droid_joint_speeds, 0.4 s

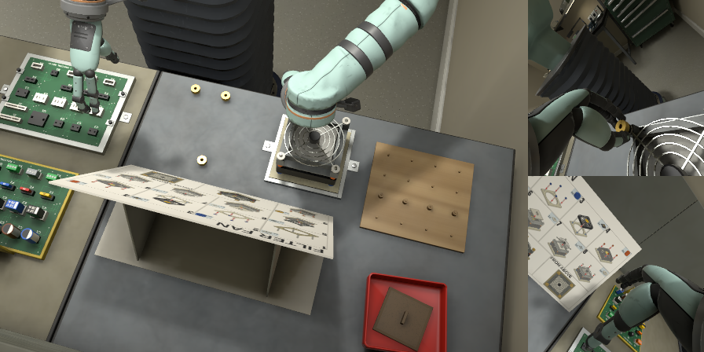R joints 122 25 -119 104 -126 59 -80, 463 15 244, 0 0 -100, 100 0 0, 81, tips 13 -10 103, 18 89 104, 3 90 105. L joints 39 65 -54 94 142 -113 -82, 336 311 98, 0 -1 -100, 86 51 -1, 12, tips 11 -26 104, 20 -52 105, 5 -50 105. Torso joints 375. Base. Camera 841 386 933, -38 -10 -92, -25 97 0

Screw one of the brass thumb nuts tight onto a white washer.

[0.00, -0.01, 0.00, -0.01, 0.01, 0.00, 0.00, 0.00, 0.000, 0.000, 0.000, 0.000, 0.000, 0.000, 0.000, 0.000, 0.000, 0.02, -0.01, -0.02, -0.01, 0.01, -0.04, -0.03, 0.80, -0.004, 0.030, 0.007, 0.003, -0.024, 0.005, 0.000, -0.021, 0.006, 0.000, 0.000, 0.000, 0.000]
